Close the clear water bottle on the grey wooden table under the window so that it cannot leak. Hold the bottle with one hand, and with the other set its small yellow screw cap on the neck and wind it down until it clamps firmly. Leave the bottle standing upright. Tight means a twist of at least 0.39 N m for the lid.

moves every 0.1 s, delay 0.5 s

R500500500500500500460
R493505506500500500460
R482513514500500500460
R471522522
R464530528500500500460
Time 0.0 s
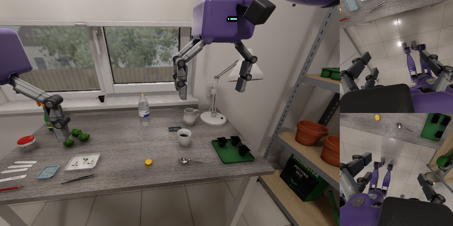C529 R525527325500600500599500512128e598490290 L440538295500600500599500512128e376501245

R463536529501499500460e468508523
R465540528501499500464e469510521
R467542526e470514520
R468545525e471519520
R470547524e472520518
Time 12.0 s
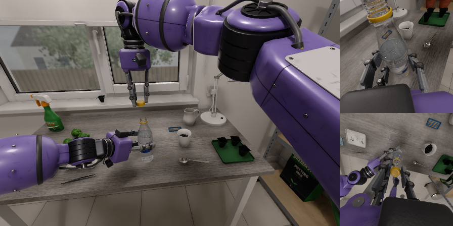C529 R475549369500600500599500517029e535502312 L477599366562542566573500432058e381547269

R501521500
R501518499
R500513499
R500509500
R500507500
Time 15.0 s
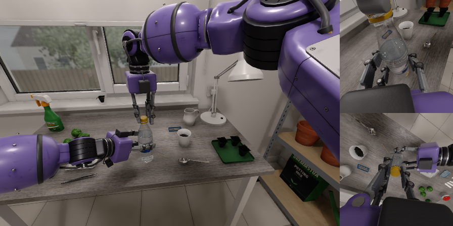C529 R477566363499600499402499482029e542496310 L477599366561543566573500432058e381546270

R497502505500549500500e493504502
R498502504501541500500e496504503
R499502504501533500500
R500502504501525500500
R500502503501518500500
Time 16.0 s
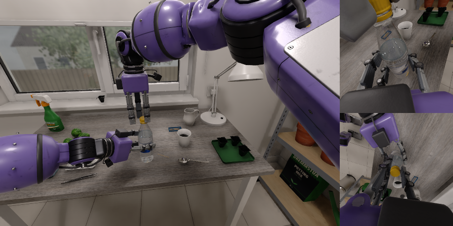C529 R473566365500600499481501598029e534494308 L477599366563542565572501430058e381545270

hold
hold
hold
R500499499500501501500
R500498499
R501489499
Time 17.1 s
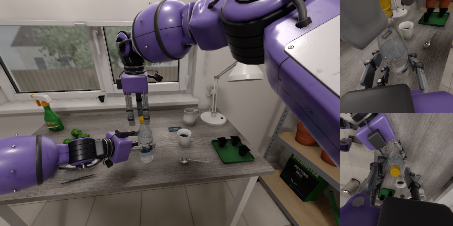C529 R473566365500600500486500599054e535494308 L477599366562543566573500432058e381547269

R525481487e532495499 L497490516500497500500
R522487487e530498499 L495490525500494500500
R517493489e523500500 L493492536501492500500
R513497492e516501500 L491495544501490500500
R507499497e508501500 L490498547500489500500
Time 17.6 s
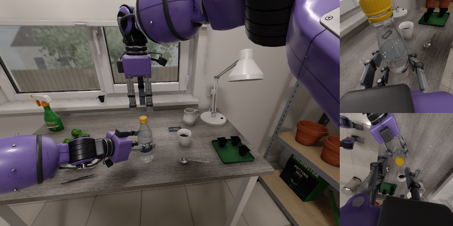C529 R480550362500600500486500599054e545486305 L477598367562542566573500432058e381545270

Re501501501 L490498547500489500500
L491498547500489500500
R500500499 L490499547500489500500
L490498547501489500500
L490498546501489500500
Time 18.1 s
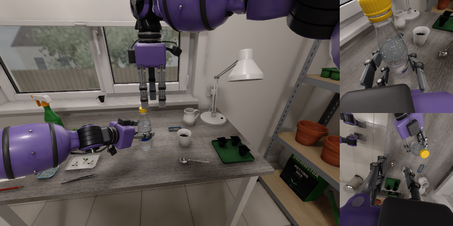C529 R489544356500600500486499599054e557486304 L473595385552542574582500442058e389547279

L491498546500489500500
L491500546500489500500
L491502544500490500500
L492504540500491501500
L493504532501492501500
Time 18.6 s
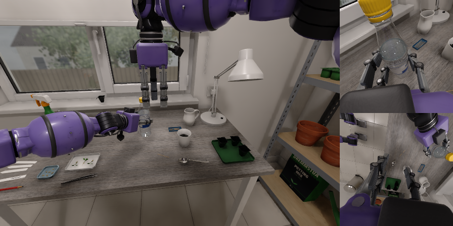C529 R490544356500600500486500599054e556486304 L468595411537542583591500459058e404550292

L495505523501494500500
L496505514500496500500
L498504507
L499503502
hold
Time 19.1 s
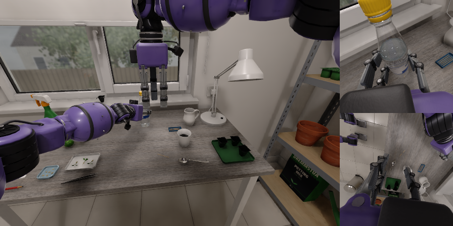C529 R490544356500600500486500599054e556486304 L464596435522543588597500476058e427550303

hold
L500500500501500500539
hold
L500500500500500500500
hold
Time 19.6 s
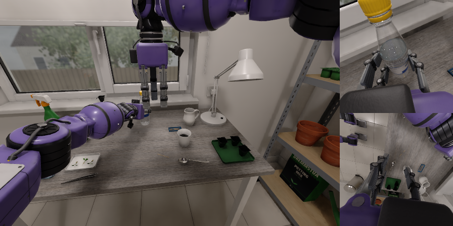C529 R490544356500600500486500599054e556486304 L463599440518543589598500481058e435552305

hold
hold
hold
hold
L499498495
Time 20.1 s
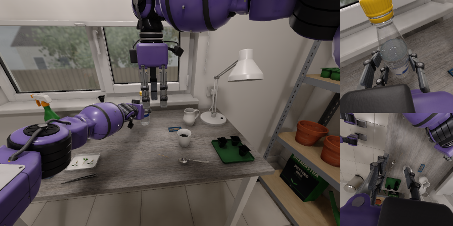C529 R490544356500600500486500599054e556486305 L463599441518542589598500481074e435552306

L497495486e472491494
L496491480e464492491
L495486472e456495485
L493480462e448494478
L491476459e450490475
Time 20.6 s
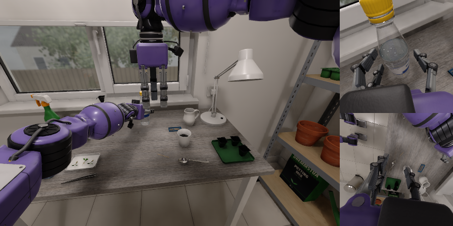C529 R490544356500600500486500599054e556486305 L463599440518542589598500481097e433552305

L492477462e460488477
L495482470e472489483
L497487479e481491487
L498492487e488494491
hold
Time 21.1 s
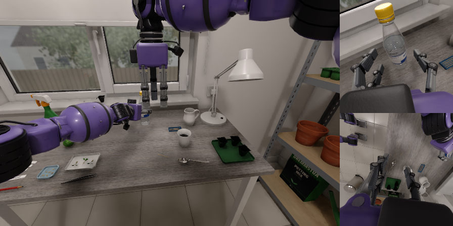C529 R490544356500600500486500599054e557486304 L459591425517542589598500481097e409548295

L500500499
hold
hold
hold
hold
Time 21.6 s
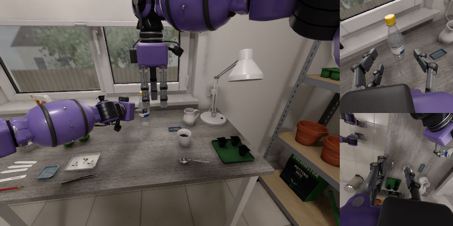C529 R490544356500600500486500599054e556486305 L457583413517542589598500481097e399544289

hold
hold
hold
hold
hold
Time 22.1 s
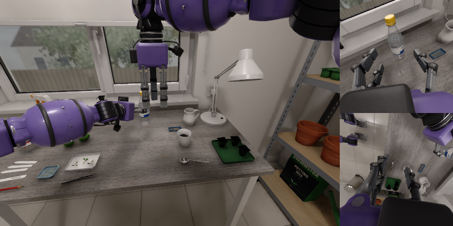C529 R490544356500600500486500599054e556486305 L457583413518542589598500481097e399544289

hold
hold
hold
hold
hold
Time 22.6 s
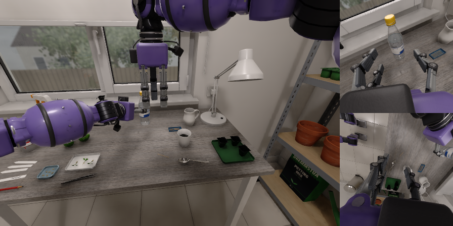C529 R490544356500600500486500599054e556486305 L457584413518542589598500481097e399544289

done
